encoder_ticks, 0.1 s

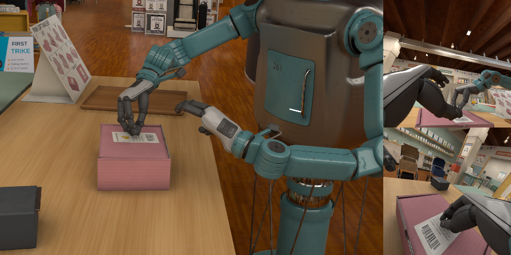R joints 65 28 -63 96 35 -55 60, 610 -39 880, 11 39 -91, 97 14 18, 0, tips 15 42 124, 22 52 125, 4 50 125. L joints 25 30 -22 93 140 -39 -57, 526 97 941, 10 -97 -22, -69 9 -72, 69, tips 15 -5 125, 21 -89 126, 4 -89 126. Torso joints 247. Base. Camera 1186 1111 1310, -52 -80 -31, -85 53 6
2792,2372,1334,3136,2450,1424,2734,0,15,42,124,22,52,125,4,50,125,2335,2390,1796,3103,3645,1603,1402,69,15,-5,125,21,-89,126,4,-89,126,247,0,0,2048

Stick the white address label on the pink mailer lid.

2785,2370,1333,3133,2444,1431,2734,0,16,44,123,21,50,125,4,49,125,2292,2444,1877,3149,3649,1561,1458,96,15,11,123,21,-103,125,4,-105,125,246,0,0,2048
